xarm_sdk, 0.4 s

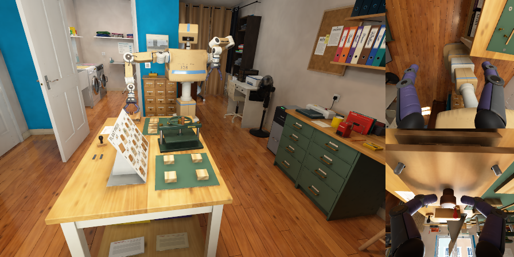R 280 -601 872, 51 -8 -85, 18 98 2, 42, tips 0 -31 130, 0 28 130. L 389 128 1183, 0 0 -100, 0 -100 0, 126, tips 0 75 146, 0 -74 147. Base. Camera 1922 -651 1464, -85 33 -41, 34 94 5
right.set_servo_cartesian([279.9, -601.1, 872.2, 178.7, 31.3, 169.0])
right.set_gripper_position(286)
right.move_thumb(0.0, -31.1, 130.3)
right.move_index(0.0, 28.0, 130.3)
left.set_servo_cartesian([388.9, 127.7, 1182.9, -179.9, 0.1, 0.0])
left.set_gripper_position(850)
left.move_thumb(0.0, 74.6, 146.0)
left.move_index(0.0, -74.1, 146.5)
base.move(0.0, 0.0, 0.0)

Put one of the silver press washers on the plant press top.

right.set_servo_cartesian([286.0, -541.7, 906.2, 182.1, 25.3, 183.0])
right.set_gripper_position(214)
right.move_thumb(0.0, -26.3, 129.8)
right.move_index(0.0, 23.6, 130.4)
left.set_servo_cartesian([388.3, 127.9, 1183.2, -179.9, 0.1, 0.0])
base.move(0.0, -0.2, 0.0)
